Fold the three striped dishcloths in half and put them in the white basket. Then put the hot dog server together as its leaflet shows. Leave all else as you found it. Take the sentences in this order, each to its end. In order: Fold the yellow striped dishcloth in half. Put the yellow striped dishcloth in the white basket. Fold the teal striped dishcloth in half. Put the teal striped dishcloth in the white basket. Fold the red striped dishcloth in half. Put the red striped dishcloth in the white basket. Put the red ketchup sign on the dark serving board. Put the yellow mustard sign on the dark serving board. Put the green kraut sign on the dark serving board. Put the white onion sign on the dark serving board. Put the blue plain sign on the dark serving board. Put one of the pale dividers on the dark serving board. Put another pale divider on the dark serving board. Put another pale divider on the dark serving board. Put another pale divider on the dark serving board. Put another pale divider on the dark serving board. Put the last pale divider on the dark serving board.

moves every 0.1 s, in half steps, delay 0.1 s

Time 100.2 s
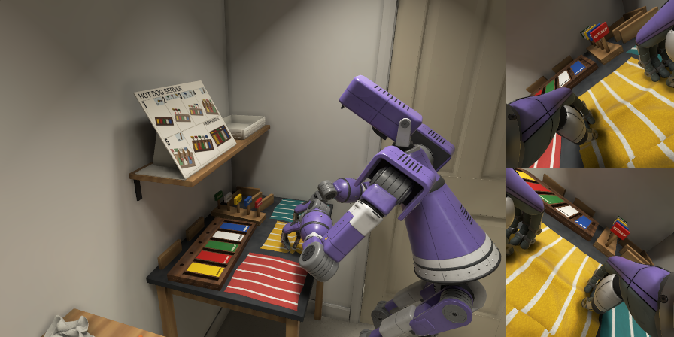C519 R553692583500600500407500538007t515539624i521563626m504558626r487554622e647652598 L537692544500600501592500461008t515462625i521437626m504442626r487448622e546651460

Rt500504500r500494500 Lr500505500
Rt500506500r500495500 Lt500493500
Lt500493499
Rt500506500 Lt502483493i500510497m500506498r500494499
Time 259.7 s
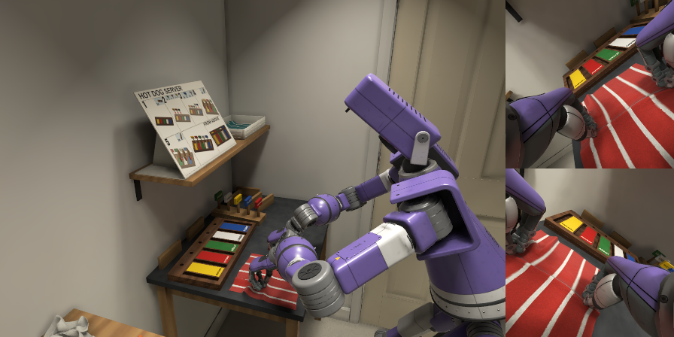C519 R519688518500600500407500538000t514542625i521551626m504550625r487549621e601644556 L503687480500600501593500462000t515459625i521448626m504450625r488449622e531622396

Rt501505499i499497499m500499500 Li500503499m500501500
Ri499496499
L500502500498500501500
Rt501503499i500497499m501500500 Lt500497499i500503499
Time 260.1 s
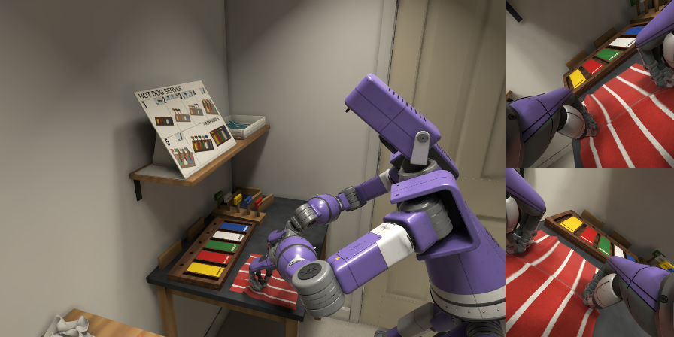C519 R519688518500600500407500538000t515542625i521552626m504550625r487551621e601644556 L503687480500600501593500462000t515458625i521448626m504450625r488449622e531622396

Rt501497499i500503500m500506500r500506501 Lt500503499i500497500m500494500r499494501
Rt500484500i500513501m500518501r500513501 L502500499t500516500i501484501m499480502r499482501
Rt500474500i501523500m500522500r500522501 Lt500525500i501476500m500478500r500478501
Ri500518500m500521500r501516499 Lt500522499i499481499m501480499r501485499
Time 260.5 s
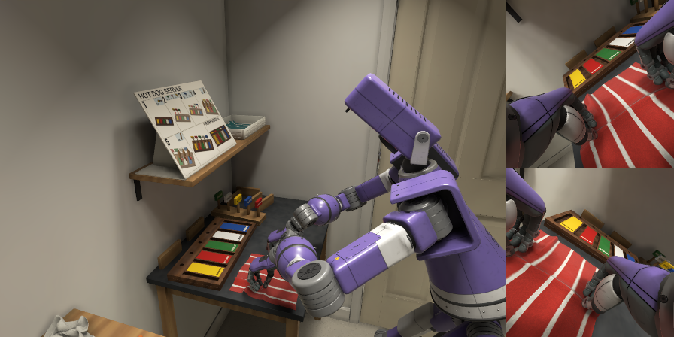C519 R519688518500600500407500538022t515528625i521564627m504566626r487565623e601644556 L503688480500600500593500462023t515472625i522434627m503433626r487433623e531622396

Ri500514499r501510499 Lt500513499i499488499r501490499
Rr500508499 Lr500493499
Lm500498500
hold
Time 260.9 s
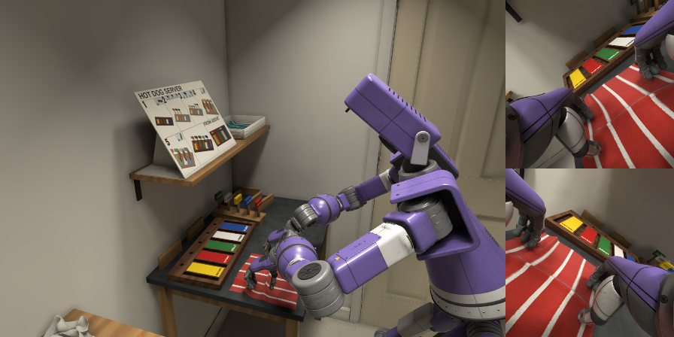C519 R519688518500600500407500538047t515516625i521578626m504578626r488578621e601644556 L503688480500600500593500462047t515485624i521422626m504422625r487422622e531622396

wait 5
R502500499
L502502499
R502502499
L502502499
